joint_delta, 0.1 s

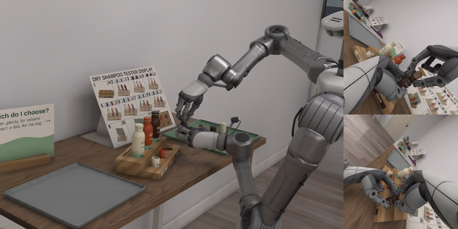R joints 96 64 -99 127 60 -30 24, 599 -75 1000, 28 -1 -96, 29 95 7, 12, tips 16 36 134, 26 63 135, 6 64 135, -11 46 60. L joints 18 -1 -53 98 -68 -71 160, 595 -69 957, 86 -50 -2, -50 -86 0, 20, tips 16 -32 134, 27 -68 136, 6 -69 135, -11 -47 60. Torso joints 680. Base. Camera -23 1462 1497, 39 -88 -28, -90 -42 7

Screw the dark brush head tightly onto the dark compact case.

R443469562535336302782489t500519494i498490497m499491496r500500500 L500500500501500500500485t501464485i496521492m500518491r500501500
